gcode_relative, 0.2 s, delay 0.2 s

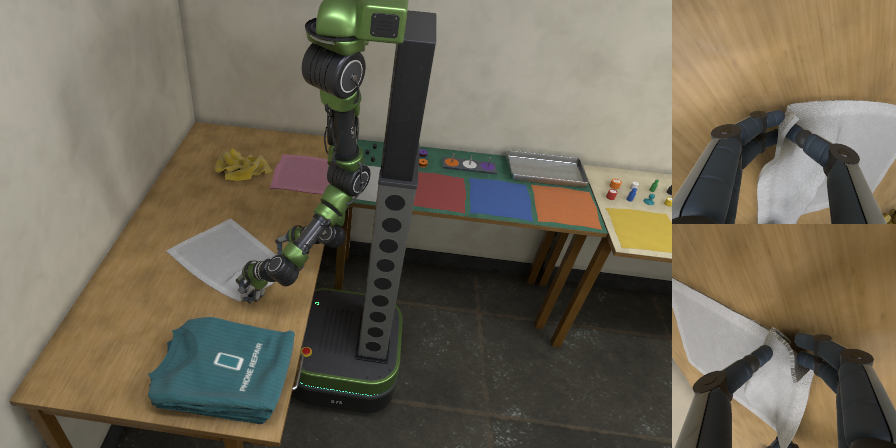R 233 128 796, 46 -13 -88, -85 23 -48, 25, tips 0 -21 144, 12 20 146, -12 21 146. L 318 328 793, 33 -9 -94, 85 -40 34, 0, tips 0 6 143, 12 -7 145, -12 -7 144. Base. Camera -77 1452 2113, 8 -75 -65, -99 -14 5

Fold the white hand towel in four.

T1 G91 G1 X0.0 Y-0.1 Z-0.4 A0.0 B0.0 C0.0 S12.0
T1 M100 (thumb) 0.0 -3.8 1.9
T1 M100 (index) 0.0 2.0 1.2
T1 M100 (middle) 0.0 1.0 1.1
